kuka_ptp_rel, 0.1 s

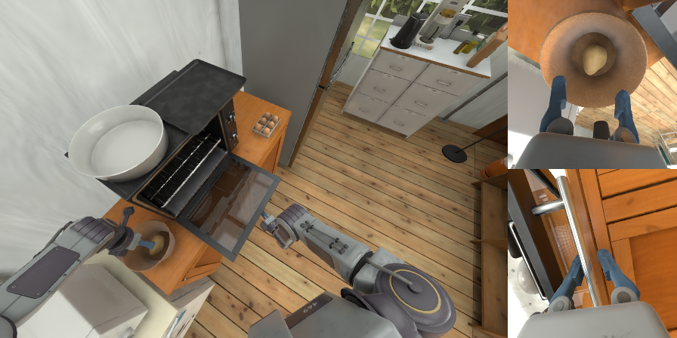R joints 57 -11 -3 70 10 98 94, 381 -137 966, 97 21 -8, -7 -5 -100, 16. L joints 117 26 22 86 40 -29 -69, 427 309 1128, -6 4 -100, -58 -81 0, 72. Torso joints 743. Base. Camera 216 -28 1766, 40 -20 -89, -45 -89 0

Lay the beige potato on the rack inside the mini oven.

R: GRIP(14.0)
L: PTP_REL {A1 -1.92, A2 -0.37, A3 0.07, A4 -1.23, A5 -0.86, A6 0.54, A7 0.17}
